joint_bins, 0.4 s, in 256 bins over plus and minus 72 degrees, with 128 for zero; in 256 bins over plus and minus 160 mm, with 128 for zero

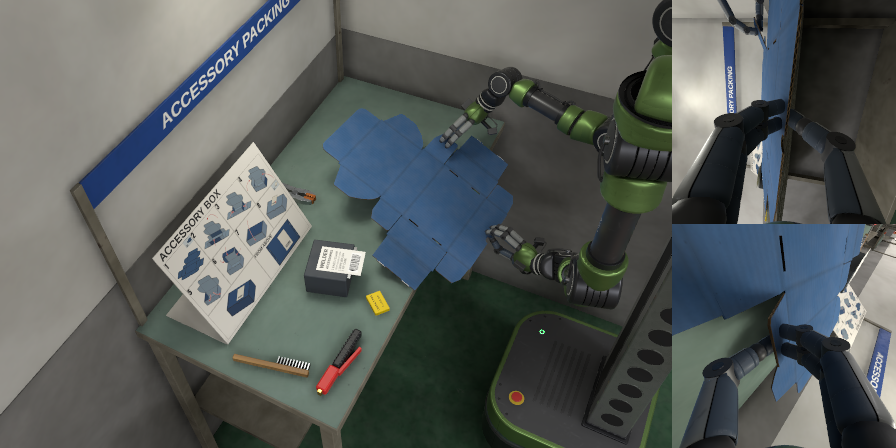R joints 16 2 93 18 -72 -96, 577 -206 901, 44 75 -50, -20 62 76, 0, tips 0 -13 143, 12 2 144, -12 2 144. L joints -75 -9 58 -81 -51 116, 362 -35 779, 96 -25 16, 17 2 -99, 0, tips 0 8 145, 12 -6 145, -12 -7 147. Torso joints 702. Base. Camera 114 1199 2259, 34 -55 -76, -88 -47 -5

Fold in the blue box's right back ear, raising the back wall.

120 132 128 122 125 128 0 128 128 128 128 127 127 128 126 127 128 128 128 128 128 128 1 128 128 128 128 128 128 128 128 128 128 128 128 128
